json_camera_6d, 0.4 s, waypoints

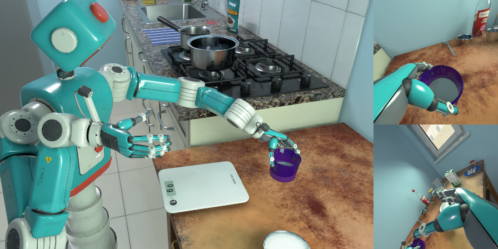R -51 4 551, 89 -30 35, 46 56 -69, 63, tips 10 -8 81, 14 69 82, 3 70 83, -8 70 80, -19 69 68. L 247 90 833, 28 95 -11, -90 23 -36, 63, tips 10 8 81, 14 -72 80, 3 -69 82, -8 -67 80, -19 -66 69. Camera 616, -1 -86 -51
{"right": {"position": [-0.051, 0.004, 0.551], "rotation": [-0.012, -0.775, -0.632, 0.456, 0.558, -0.693], "gripper": 0.063, "thumb": [0.010, -0.008, 0.081], "index": [0.014, 0.069, 0.082], "middle": [0.003, 0.070, 0.083], "ring": [-0.008, 0.070, 0.080], "little": [-0.019, 0.069, 0.068]}, "left": {"position": [0.247, 0.090, 0.833], "rotation": [0.323, -0.198, -0.925, -0.903, 0.226, -0.364], "gripper": 0.063, "thumb": [0.010, 0.008, 0.081], "index": [0.014, -0.072, 0.080], "middle": [0.003, -0.069, 0.082], "ring": [-0.008, -0.067, 0.080], "little": [-0.019, -0.066, 0.069]}}

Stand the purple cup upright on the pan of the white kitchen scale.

{"right": {"position": [-0.051, 0.004, 0.551], "rotation": [-0.013, -0.775, -0.632, 0.456, 0.558, -0.693], "gripper": 0.063, "thumb": [0.010, -0.008, 0.081], "index": [0.014, 0.069, 0.082], "middle": [0.003, 0.070, 0.083], "ring": [-0.008, 0.070, 0.080], "little": [-0.019, 0.069, 0.068]}, "left": {"position": [0.147, 0.082, 0.835], "rotation": [0.121, -0.164, -0.979, -0.986, 0.094, -0.138], "gripper": 0.053, "thumb": [0.007, 0.000, 0.082], "index": [0.014, -0.064, 0.082], "middle": [0.003, -0.056, 0.082], "ring": [-0.008, -0.060, 0.081], "little": [-0.019, -0.067, 0.069]}}
